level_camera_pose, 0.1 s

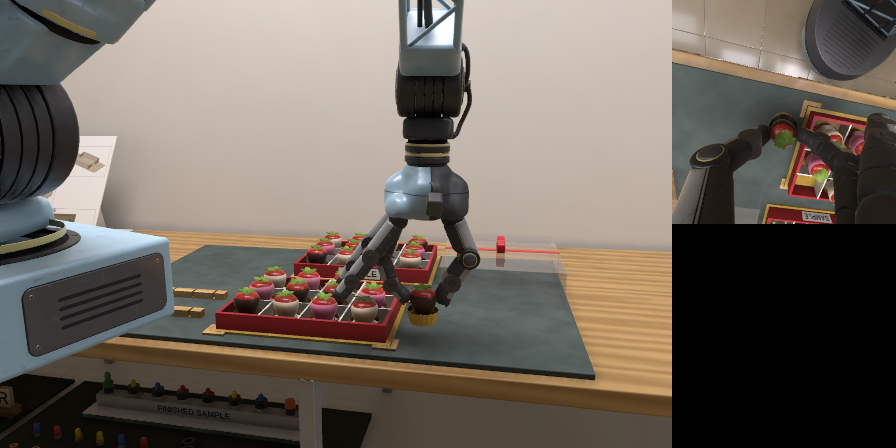R 116 264 797, -2 100 0, -100 -2 9, 31, tips 0 -29 176, 30 112 168, 0 26 178, -30 112 167. Camera 353, 0 21 98, 100 2 0
R529566449498600500400498509031t500500500i500500500m500500500r500500500

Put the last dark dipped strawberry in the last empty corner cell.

R527561455499600500403499523017t500504499i500502499m500493498r500494503
